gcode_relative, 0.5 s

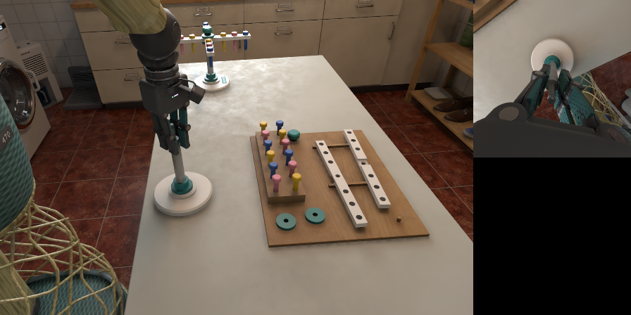R 537 -2 163, 0 1 -100, -72 -69 -1, 19. Base. Camera 624 -602 573, 6 78 -62, 99 -10 -2

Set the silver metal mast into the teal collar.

G91 G1 X0.5 Y-0.1 Z-0.5 A0.1 B0.0 C-17.5 S32.7
